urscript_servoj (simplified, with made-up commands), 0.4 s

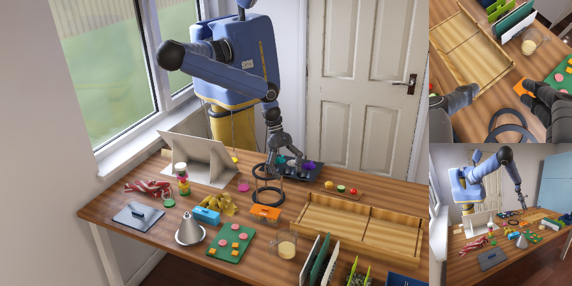R joints 116 46 -132 121 -55 -22 -96, 757 -293 234, 44 -5 -90, -24 -97 -7, 77, tips 0 -51 177, 15 49 178, -15 49 178. Torso joints 846. Base. Camera 1796 -1179 1132, -78 41 -47, 51 85 -10
servoj([2.0237, 0.7951, -2.3093, 2.1201, -0.9600, -0.3832, -1.6770])
rq_move(126)
set_thumb([0.000, -0.051, 0.177])
set_index([0.015, 0.049, 0.178])
set_middle([-0.015, 0.049, 0.178])
set_torso([0.846])
set_base([0.000, 0.000, 0.0000])

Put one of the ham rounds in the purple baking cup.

servoj([2.0592, 0.9575, -2.3565, 2.0554, -0.9865, -0.3596, -1.6611])
rq_move(124)
set_index([0.015, 0.050, 0.178])
set_middle([-0.015, 0.049, 0.177])
set_torso([0.848])
set_base([0.000, 0.000, 0.0004])
